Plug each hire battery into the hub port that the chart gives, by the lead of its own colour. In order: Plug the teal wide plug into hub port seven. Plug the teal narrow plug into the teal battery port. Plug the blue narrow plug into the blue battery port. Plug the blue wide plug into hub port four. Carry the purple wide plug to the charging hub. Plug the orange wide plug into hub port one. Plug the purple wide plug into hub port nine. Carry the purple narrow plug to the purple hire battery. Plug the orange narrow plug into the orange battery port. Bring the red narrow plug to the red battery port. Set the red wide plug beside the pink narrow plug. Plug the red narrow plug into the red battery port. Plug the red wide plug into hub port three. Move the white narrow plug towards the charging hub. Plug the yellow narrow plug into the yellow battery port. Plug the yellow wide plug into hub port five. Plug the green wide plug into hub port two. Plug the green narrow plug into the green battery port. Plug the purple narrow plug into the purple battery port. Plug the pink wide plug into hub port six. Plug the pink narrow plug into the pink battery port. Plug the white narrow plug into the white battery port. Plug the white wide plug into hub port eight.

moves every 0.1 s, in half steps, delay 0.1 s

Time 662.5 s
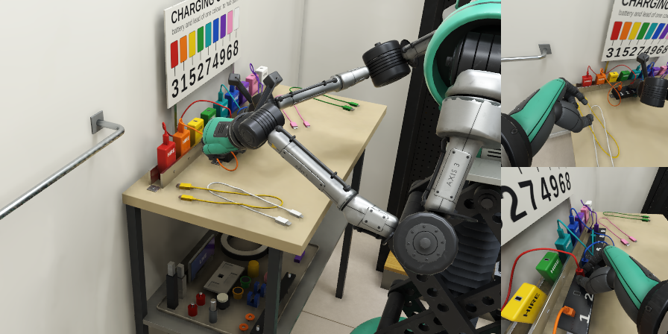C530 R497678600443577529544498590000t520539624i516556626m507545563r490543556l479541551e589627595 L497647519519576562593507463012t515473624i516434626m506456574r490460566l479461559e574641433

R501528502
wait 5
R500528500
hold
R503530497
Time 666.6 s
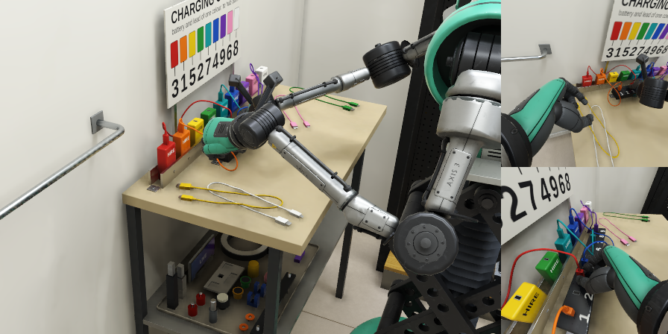C530 R497679600443576530544497590000t519539624i517556626m507545563r490543556l479541551e589627594 L497647519519576562593507463012t515473624i516434626m506456574r490460566l479461559e574641433

R505504491t497512495i501486494m500499504r500500503l500500503
R503500492t496497500i499501499m500499509r500496506l501498507
Rt496491501i499506500m500499506r500498505l500498505
R508496492t496491501i499507500l500499502
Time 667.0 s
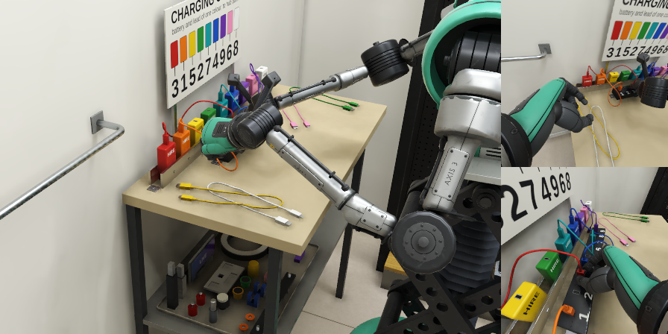C530 R497678600444578529544498590000t518538624i516558626m507544567r490542559l479541554e589626595 L496647520519576562593507463012t515473624i516434626m506456574r490460566l479461559e574641433

R509490491t497491501i499506500m500500502r500500502l500500502
R511480495t498495500r500500502
R515472494t500499500i500500499m499500502r500500502
R522458490t501502500i500499500m499500502r500500502l500500502
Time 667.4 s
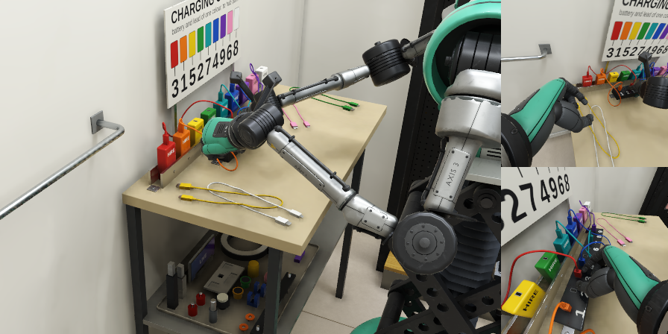C530 R499677598444578529544498590010t514529625i515564625m507543571r490541563l478539557e590627596 L496647519519576562593507463012t515473624i516434626m506456574r490460566l479461559e574641433

R527448488r500500502
R532438484
R536434482m500500501e508490529
R533444485502496499500
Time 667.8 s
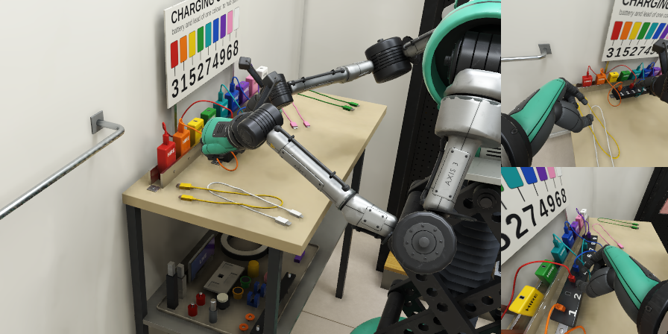C530 R504667596444578528544498590009t515530625i515564625m506543573r490541565l478539560e592626601 L496647520519576562593507463012t515473624i516434626m506456574r490460566l479461559e574641433

R527456488503490501500e505476537
R525464493503486503500e493434558
R532474499505478502500e503434566
R538482501509472500500e526462559
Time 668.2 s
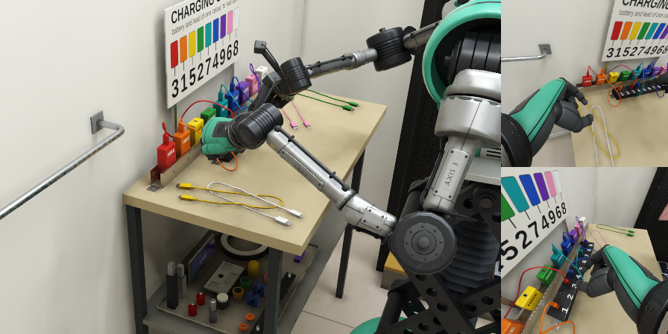C530 R510656593442577526539498592008t515530625i515564625m506543574r490541565l478539560e593619610 L496647520519576562593507463012t515473624i516434626m506456574r490460566l479461559e574641433

R539486498509466500500e538482551
R537484499507466501500
R537486499507466501500
R534484498510466502500
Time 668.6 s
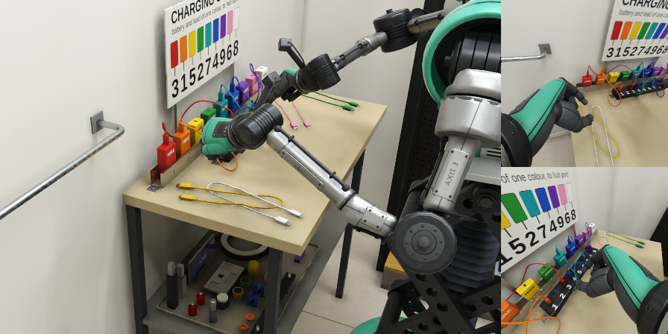C530 R519651592436575516516492598008t515530625i515564625m506543574r490541565l478539560e600613622 L496647520519576562593507463012t515473624i516434626m506456574r490460566l479461559e574641433

R534486498510466502500
R532488499508468503500
R524490500505476502500e537476530
R515492500504484500500
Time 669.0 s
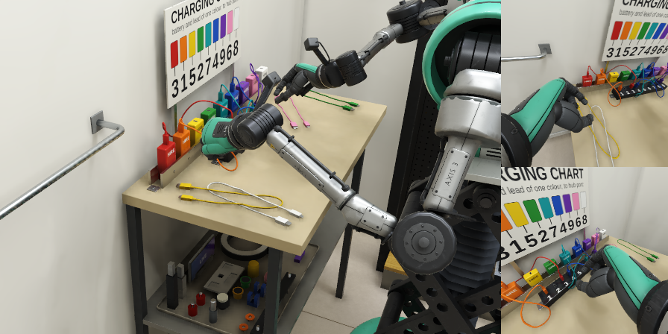C530 R526648591432573505491486599008t515530625i515564625m506543574r490541565l478539560e610609631 L496647520519576562593507463012t515473624i516434626m506456574r490460566l479461559e574641433

hold
R502500499500498500500
hold
hold
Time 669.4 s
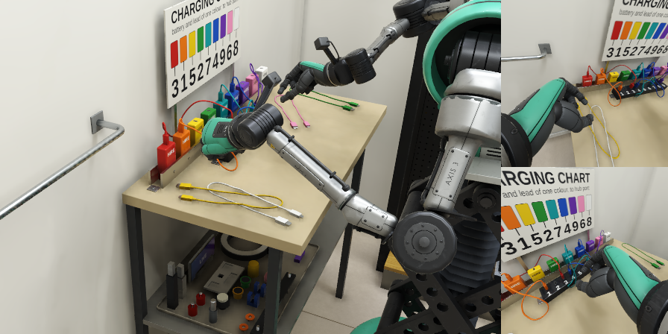C530 R528647591432573501484484597008t515530625i515564625m506543574r490541565l478539560e613607633 L496647520519576562593507463012t515473624i516434626m506456574r490460566l479461559e574641433

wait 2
R497502499500498496500
R497510497500494489500e502506499
R493518494496488482500e508514499
R492526492495482474500e515518500
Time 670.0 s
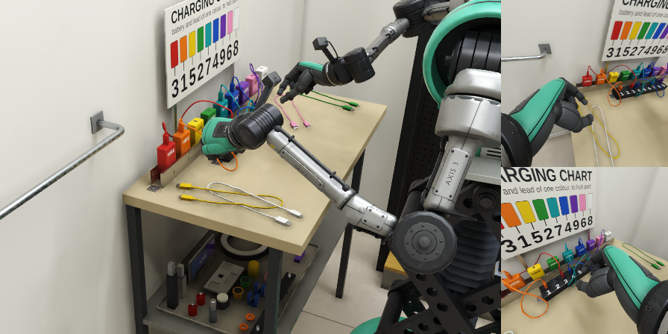C530 R528647591433574500483484597008t515530625i515564625m506543574r490541565l478539560e613607633 L496647520519576562593507463012t515473624i516434626m506456574r490460566l479461559e574641433

R491528491493476470500e519520498
R491530489490468467500e523524498
R491528489487462466500e526526499
R489522490485456472500e530526498
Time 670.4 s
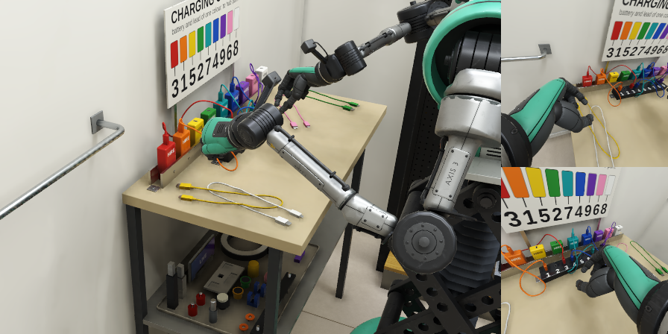C530 R526654588453587486463495593008t515530625i515564625m506543574r490541565l478539560e617611633 L496647520519576562593507463012t515473624i516434626m506456574r490460566l479461559e574641433

R489512494482452479500e534526498
R489502500481452487500e538526496
R488492507481452497500e538524496
R485482515484456507500e539520498
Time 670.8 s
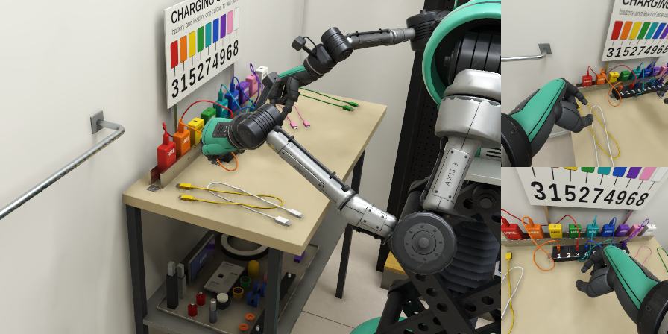C530 R525658586477590463436514575008t515530625i515564625m506543574r490541565l478539560e623617632 L496647520519576562593507463012t515473624i516434626m506456574r490460566l479461559e574641433

R484476524487460515500e539520498
R486470532489466520500e538516496
R486468539491474524500e534512498
R489470540495482524500e530510498
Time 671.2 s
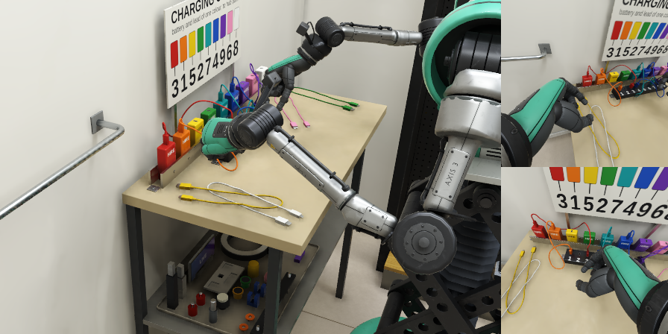C530 R522653590483584448415514551008t515530625i515564625m506543574r490541565l478539560e631621632 L496647520519576562593507463012t515473624i516434626m506456574r490460566l479461559e574641433

R492474536498488521500e525510498
R495480528498492516500e519506498
R497488519500494511500e511504500
hold
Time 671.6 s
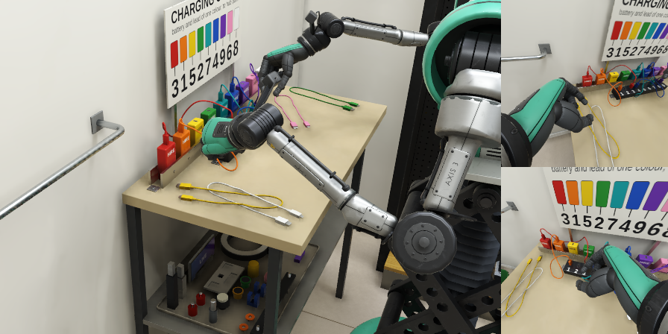C530 R520647597476579444409502542008t515530625i515564625m506543574r490541565l478539560e636623631 L496647520519576562593507463012t515473624i516434626m506456574r490460566l479461559e574641433

hold
hold
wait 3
R499500498
hold
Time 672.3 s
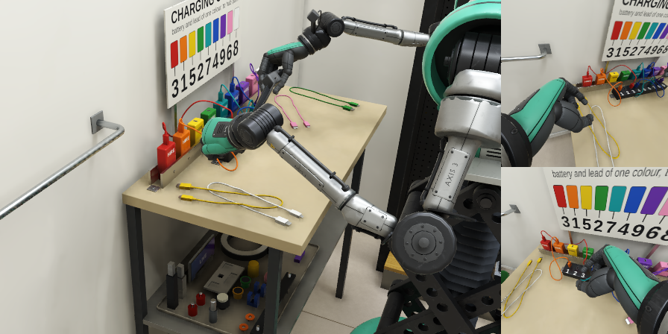C530 R519646598475579444409500541008t515530625i515564625m506543574r490541565l478539560e636623631 L496647520519576562593507463012t515473624i516434626m506456574r490460566l479461559e574641433

hold
hold
R489504505t500496500i500504500
R476510510
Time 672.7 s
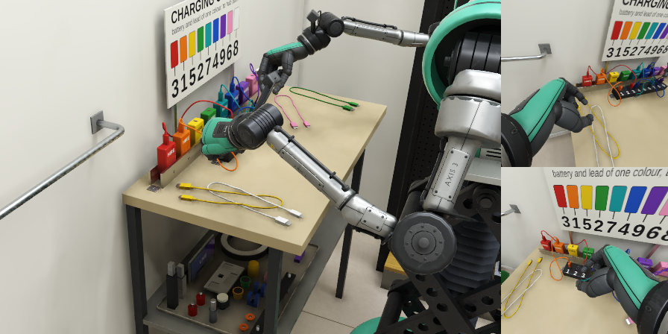C530 R519646598475579444409500541008t515530625i515564625m506543574r490541565l478539560e636623631 L496647520519576562593507463012t515473624i516434626m506456574r490460566l479461559e574641433

R456522519
R440530527
R430536531
R432540530
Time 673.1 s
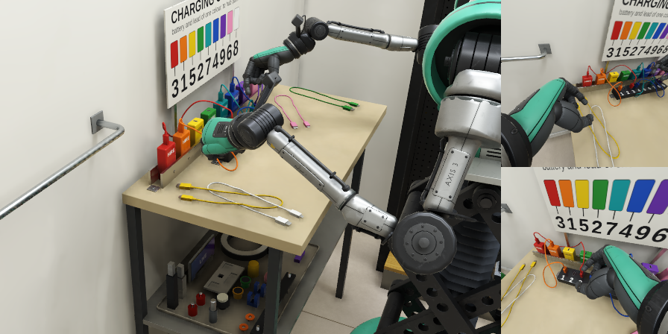C530 R509651603475579444409500540014t515526625i515567625m506543574r490541565l478539560e629625629 L496647520519576562593507463012t515473624i516434626m506456574r490460566l479461559e574641433

R447544523
R465546515
R484538507501502502500
R497528503
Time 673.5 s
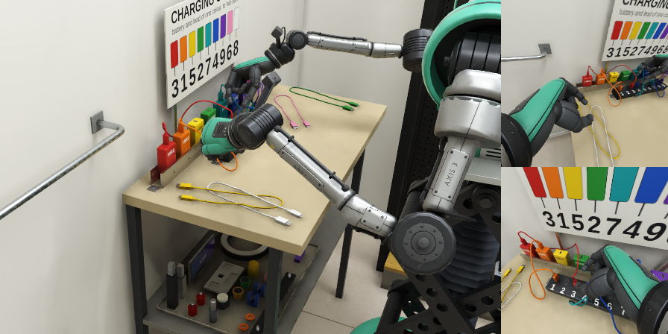C530 R499661607476579444408501540014t515526625i515567625m506543574r490541565l478539560e618627624 L496647520519576562593507463012t515473624i516434626m506456574r490460566l479461559e574641433

R503516501500502500500
hold
hold
hold
hold
